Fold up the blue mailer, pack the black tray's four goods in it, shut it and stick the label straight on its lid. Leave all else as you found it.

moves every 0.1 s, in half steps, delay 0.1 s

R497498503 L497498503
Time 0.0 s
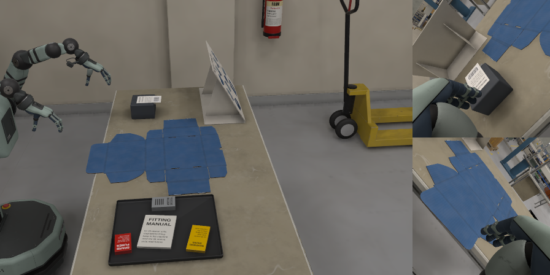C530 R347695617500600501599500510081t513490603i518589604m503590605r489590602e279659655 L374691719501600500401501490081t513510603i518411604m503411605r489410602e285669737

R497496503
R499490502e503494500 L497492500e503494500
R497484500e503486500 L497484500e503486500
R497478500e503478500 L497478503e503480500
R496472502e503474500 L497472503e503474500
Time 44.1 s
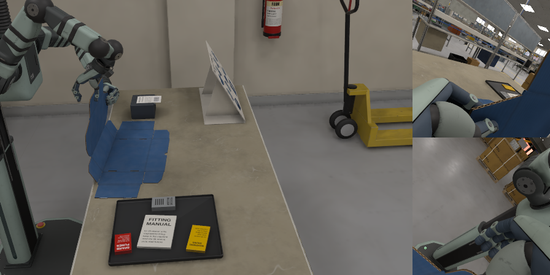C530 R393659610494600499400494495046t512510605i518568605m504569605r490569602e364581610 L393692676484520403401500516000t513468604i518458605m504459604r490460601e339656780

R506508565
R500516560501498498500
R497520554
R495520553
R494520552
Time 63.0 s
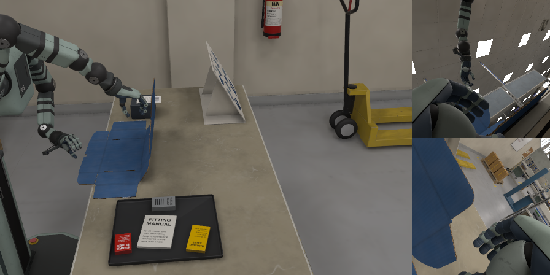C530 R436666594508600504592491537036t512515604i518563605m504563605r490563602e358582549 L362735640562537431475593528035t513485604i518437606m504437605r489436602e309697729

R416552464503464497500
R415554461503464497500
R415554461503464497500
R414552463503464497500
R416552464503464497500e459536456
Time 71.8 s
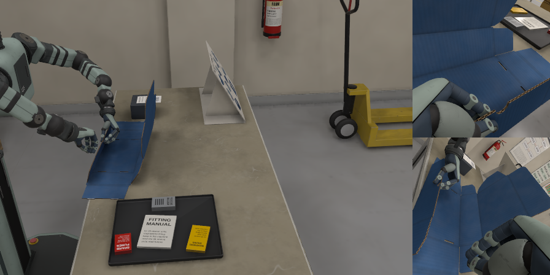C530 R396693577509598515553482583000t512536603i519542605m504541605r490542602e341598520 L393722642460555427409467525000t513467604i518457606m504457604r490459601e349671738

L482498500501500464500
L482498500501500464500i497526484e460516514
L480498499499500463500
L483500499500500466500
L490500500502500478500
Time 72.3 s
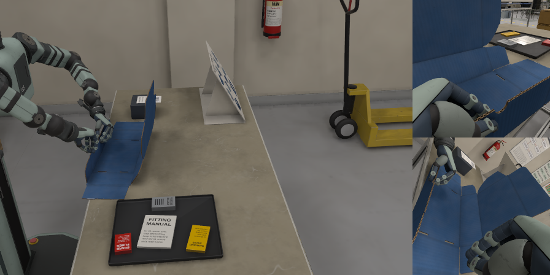C530 R396693577509598515553482583000t512536603i519542605m504541605r490542602e341598520 L389721642482567428403500525000t514467604i518457606m505458604r490460600e338674743

hold
hold
hold
L500506500500502500500i497526484m499505497r501503499
L498510499
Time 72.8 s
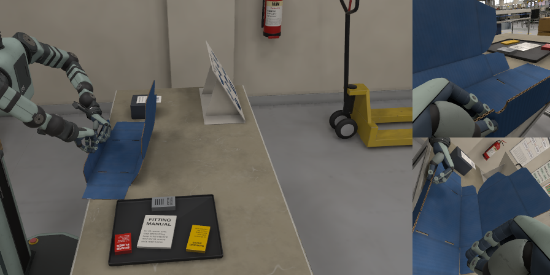C530 R396693577509598515553482583000t512536603i519542605m504541605r490542602e341598520 L388721642488569429403509525000t514467604i518457606m505458604r490460600e336675743

L497512500
hold
hold
R502500501 B500500499
R506498502500498500500 L500512500502498501500 B499502495
R513498503500496500500 L502512501502496501500 B498506491
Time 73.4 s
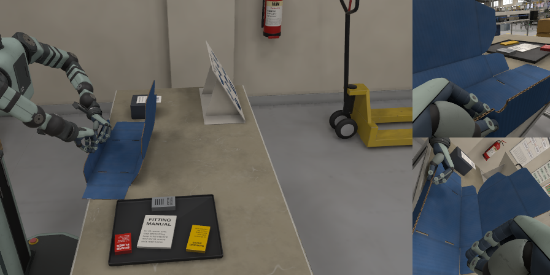C530 R396693577509598515553482583000t512536603i519542605m504541605r490542602e341598520 L388722642488569428404510525000t514467604i518457606m503458604r491461601e336675743

R517500504500494500500 L502512501502494501500 B497508487
R521500507500494500500i499498499 L503512503502494501500 B496510483
R523498506500492500500 L503512503502494501500 B495511481
R525498508500492500500 L503512503502492501500 B495511481
R523500506500492500500t500501500i500498500 L503512503502492501500 B495511482
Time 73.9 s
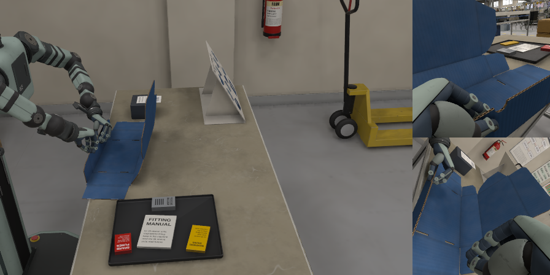C530 R396693577509598515553482583000t512536603i518542605m504541605r490542602e338599523 L388722642488569428404510525000t515467604i518457606m503458604r491461601e339675745

R520500504500494500500 L504512501502494501500 B496510483
R517500504500496500500 L503512503502496501500 B497508486
R513498503500496500500 L502512501502496501500 B498505491
Lt502464476i497527483m501504498r500502499 B499503496
R501500498
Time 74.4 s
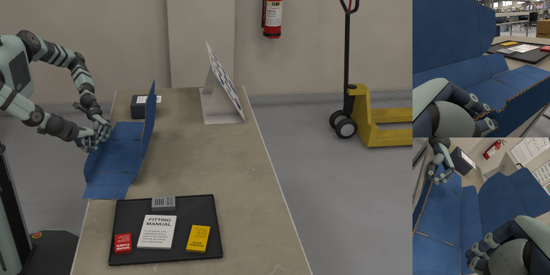C530 R396693577509599515554483583000t512536603i519542605m504541605r490542602e335600527 L388722642488568428404510525000t515467604i518457606m503458604r491461601e343676747

L497514500
hold
L497514500503500503500
hold
Lt501464477
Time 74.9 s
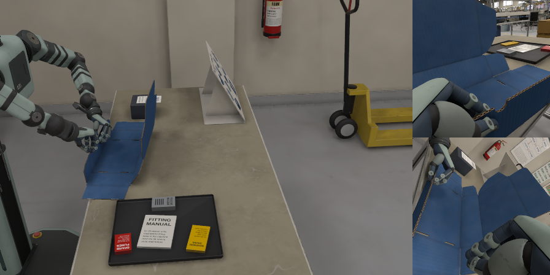C530 R396693577509598515553483583000t512536603i519541605m504541605r490542602e335600528 L388722642488568428404510525000t515466604i518456606m504458604r490461601e343676747

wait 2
L497510500
L497506500
L503506497502498501500
L508506496502494501500
L511508493502492501500
L510508490500492500500
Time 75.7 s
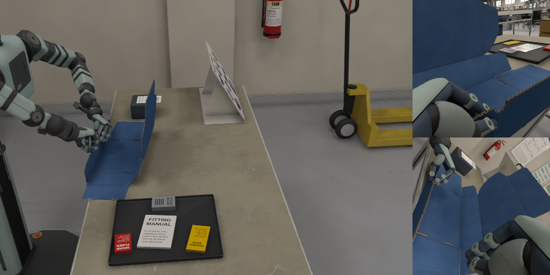C530 R396693577509598515554483583000t512536603i519541605m504541605r490542602e335600528 L389721642490569428403509523000t514466604i518456606m504458604r490461601e343676747

L505506491
Lt501465477i497529482m500503498
L499506494503500500500
L498506496
hold
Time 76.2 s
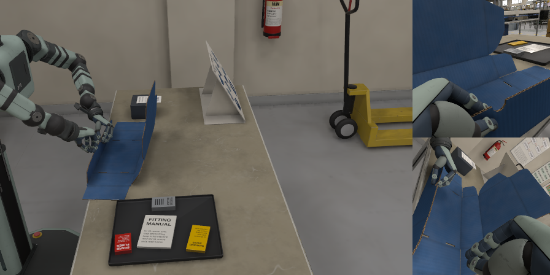C530 R396693577509599515554483583000t512536603i519541605m504541605r490542602e335600528 L391722641493569428402509519000t514466603i518456606m504458604r490461601e344677746

hold
L497510495
hold
L495512496t500466478m500504499r500501499
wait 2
L494512495500502497500
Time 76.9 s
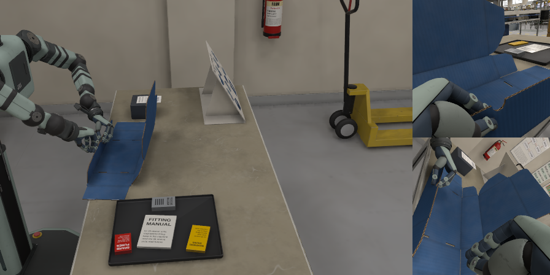C530 R396693577509599515554483583000t512536603i519541605m504541605r490542602e335600528 L391722641493569428402510519000t514465603i518455606m503458604r490461600e344677746

L488512495499502489500
L485514496501502483500i497530481r500500501
L483514496501502480500
L483514496501500480500
L484514494501500480500t499467479m501504498r501503498
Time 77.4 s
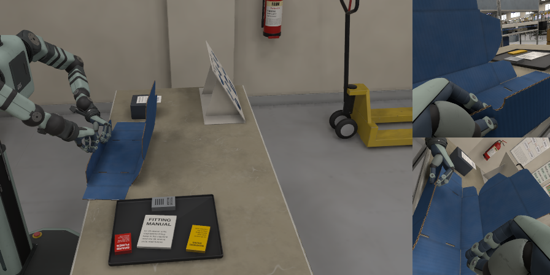C530 R396693577509599515554483583000t512536603i519541605m504541605r490542602e335600528 L390722641502568427405523519000t514465603i518455606m503458604r490460601e340679746

L488516495501502486500
hold
hold
L497514495502500501500
hold
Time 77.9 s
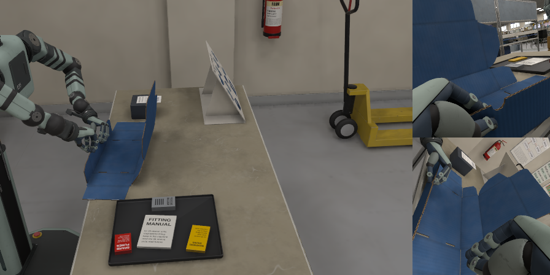C530 R396693577509599515554483583000t512536603i519541605m504541605r490542602e335600528 L388722641508567427407532519000t514465603i518455606m504458604r491461600e338682746

hold
R469524521501500498500
R441548547
R430556557504498498500
R431556555 Lt498467479m500503498r500502499
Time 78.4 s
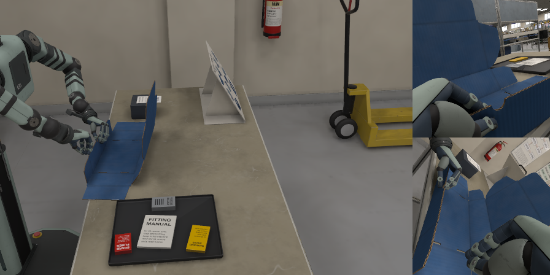C530 R388699584510598515553482583000t512536603i519541605m504541605r490542602e336602526 L388722641509567426407532518000t514465603i518455606m504458604r491461600e337682746

R435558550501498498500
R442560545501498498500
R461564532504498498500
R484566516
R513556500500496500500
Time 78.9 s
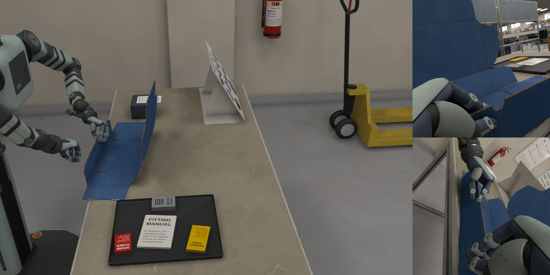C530 R373716595511598517552479583000t512536603i519541605m504541605r490542602e343619523 L388722641509567426407532518000t514465603i518455606m504457604r491461601e338682746

R534538494500494500500 Lt497468480i496531481
R553518495502492501500
R564502498500488500500
R568496509500488500500
R567494519500488500500
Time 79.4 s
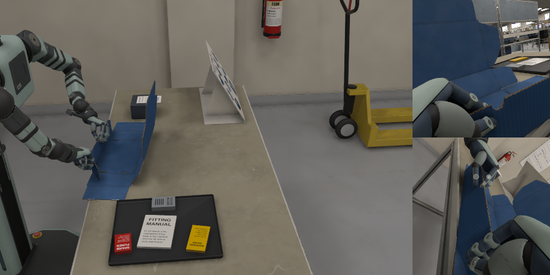C530 R386723595510598518545480587000t512536603i519541605m504541605r490541602e353624528 L389722641509567426407532518000t514464603i518454606m504457604r490461601e338682746

R564494519500488500500
R559496520500488500500 Li496532480r500503498
R540498536500482500500
R516498552500474500500
R500500557500470500500
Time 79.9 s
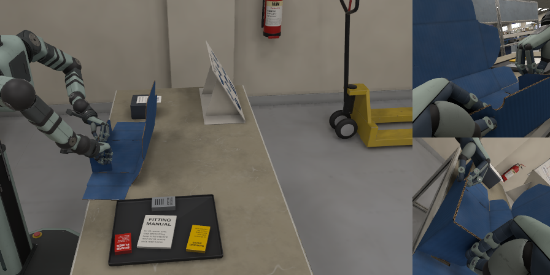C530 R401722603507598519532480593000t512536603i519541605m504540605r490542602e364623539 L388722641509567426407532518000t514464603i518454606m504457604r490461600e337682746

R487500554501466498500
R475502547500464500500 Lt496469481m500503499
R468502539500468500500
R477502522502480501500
R493500499502496501500e500506497
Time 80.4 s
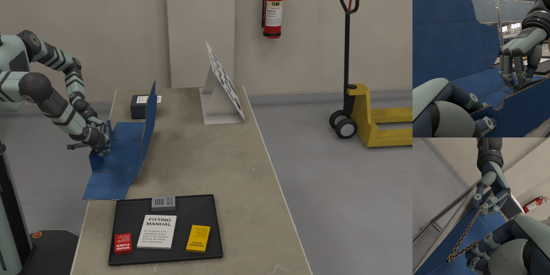C530 R395722616501598520503480598000t512536603i519541605m504541605r490542602e373623551 L388722641509567426407532518000t514465603i518454606m504457604r490461600e337682746

R518498463500516500500e484504472
R533498431500530500500e471502453
R529496418501536498500e459502440
R515494419505538497500e451504437
R501496423508536496500e447506438
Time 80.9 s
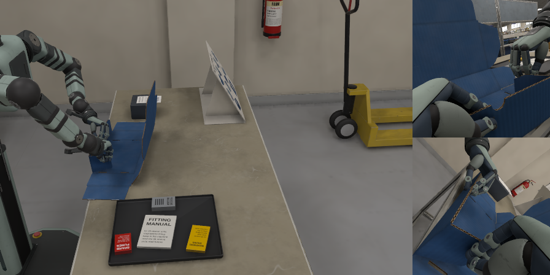C530 R401722603505598521523478595000t512536603i519541605m504541605r490542602e367624542 L388722641509567426407532518000t514465603i518454606m504457604r490461600e337682746

R499498429511534499500e448512444
R525506441517528501500e466532462
R559518453520522504500e495548488
R580524465519516505500e516562506
R588526474521510507500
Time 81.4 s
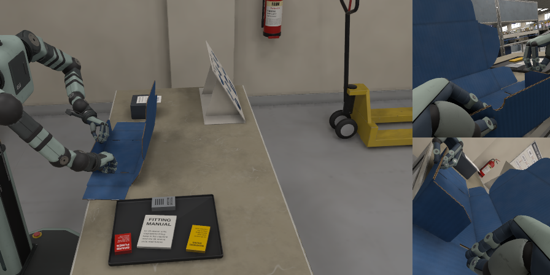C530 R409723586511594532548466581000t512536603i519541605m504541605r490542602e357631530 L388722641509567426407532518000t514465603i518455606m504457605r490461600e337682746

R589526477522510505500t500501499
R589524480520510504500
R584522486520508504500
R573520496519508502500
R541512516512508502500
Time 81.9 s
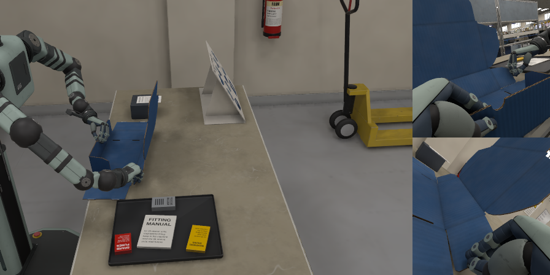C530 R433730581509587549556455570000t512535603i519541605m504540605r490542602e364654539 L388722641509567426407532518000t514465603i518455606m504457605r490461600e337682746

R506500534503504500500 Lr501504498
R473484530498498499500t499501500
R450476511495496496500m499503501e485444459
R450468513495496493500t500501500
R457464530495494493500 L497514497
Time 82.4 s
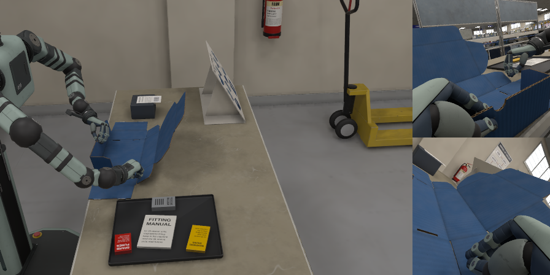C530 R429727586511586550556453568000t511535603i519541605m503541605r490542602e363654538 L388722641509567426407532518000t514465603i518455606m504457605r490461600e337682746

R469464541494492495500
R479466550493492496500m501499500
R490474556487494500500
R496482561482496503500
R495490563481498508500
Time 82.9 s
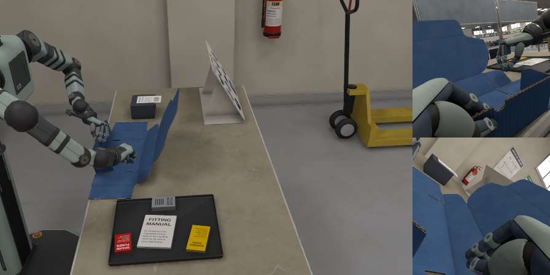C530 R423719600511590543550458575000t511535603i519541605m504541605r490542602e364640537 L388722641509567426407532518000t514466604i518455606m504457604r490461600e337682746

R489496558481500510500
R492500535
R498500506494498501500
R505498465491496495500
R508496437485494493500
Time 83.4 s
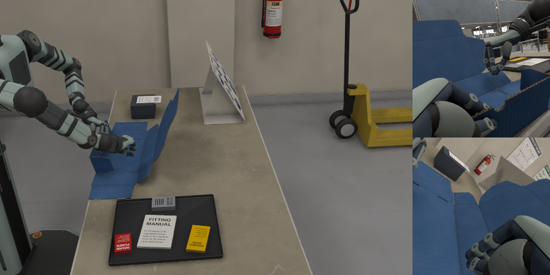C530 R422718609506594532551469581000t511535603i519541605m504541605r490542602e370632544 L388722641508567426407532518000t514466604i518455606m504457604r490461600e337682745

R501496423484492492500e481478479
R490496424482488493500e476478475
R468494432484484497500
R449490442486482501500t500502499i499498499
R441490449486480504500
